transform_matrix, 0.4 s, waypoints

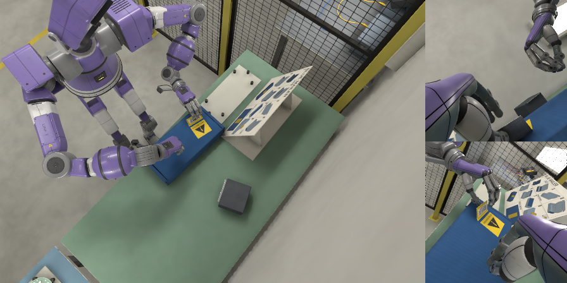R 465 54 131, 0 7 -100, -1 100 7, 0, tips 14 45 123, 21 50 125, 5 49 124, -13 51 122. L 388 227 110, 78 -8 -63, -62 6 -78, 22, tips 15 -27 125, 21 -64 126, 4 -64 125, -12 -64 122. Base. Camera 869 -97 1349, -25 23 -94, 64 77 2
right matrix: -1.000 -0.009 0.000 0.465 -0.009 0.997 0.072 0.054 -0.001 0.072 -0.997 0.131; gripper: 0.000; thumb: 0.014 0.045 0.123; index: 0.021 0.050 0.125; middle: 0.005 0.049 0.124; ring: -0.013 0.051 0.122
left matrix: -0.098 -0.622 0.777 0.388 -0.995 0.060 -0.077 0.227 0.002 -0.780 -0.625 0.110; gripper: 0.022; thumb: 0.015 -0.027 0.125; index: 0.021 -0.064 0.126; middle: 0.004 -0.064 0.125; ring: -0.012 -0.064 0.122
base: 0.000 0.000 0.000

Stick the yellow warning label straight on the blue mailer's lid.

right thumb: 0.018 0.070 0.110; index: 0.020 0.033 0.117; middle: 0.005 0.042 0.121
left matrix: -0.098 -0.623 0.776 0.385 -0.995 0.059 -0.078 0.227 0.002 -0.780 -0.626 0.106; gripper: 0.018; thumb: 0.015 -0.029 0.124; index: 0.021 -0.062 0.126; middle: 0.004 -0.063 0.125; ring: -0.012 -0.062 0.122
